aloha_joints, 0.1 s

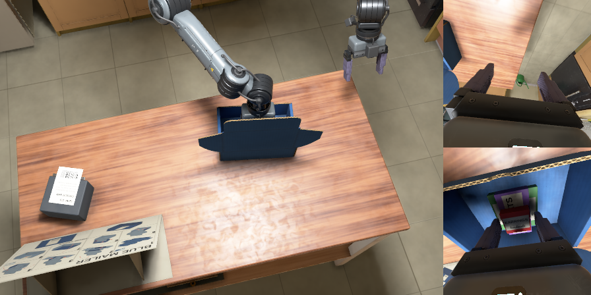R joints 25 2 -44 65 -39 -71 81, 480 0 57, 17 -1 -99, 0 100 -1, 71. L joints -26 -5 22 125 -32 -72 22, 347 332 163, 42 7 -91, -18 98 0, 94. Torso joints 785. Base. Camera 1067 -110 1343, -39 0 -92, 5 100 -2
[-0.447, -0.090, 0.379, 2.180, -0.553, -1.256, 0.386, 1.00, 0.443, 0.035, -0.777, 1.134, -0.684, -1.240, 1.407, 0.75, 0.785, 0.000, 0.000, 0.000]

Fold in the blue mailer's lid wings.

[-0.443, -0.093, 0.381, 2.181, -0.567, -1.255, 0.379, 1.00, 0.439, 0.034, -0.765, 1.148, -0.695, -1.254, 1.409, 0.75, 0.785, 0.000, 0.000, 0.000]
